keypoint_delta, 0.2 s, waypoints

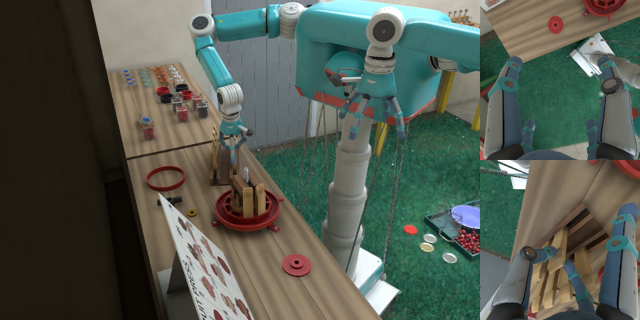R -51 720 1236, 0 99 16, -100 0 -2, 17, tips 0 -16 123, 93 0 111, 0 15 124, -96 0 108. L 281 419 805, 0 100 -1, -71 0 71, 126, tips 0 73 123, 73 0 123, 0 -73 123, -73 0 123. Base. Camera 1664, -2 53 85, 100 3 0

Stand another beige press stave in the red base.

R500500500489500500511500500t500505500i503500497m500494500r500500500 B500500500
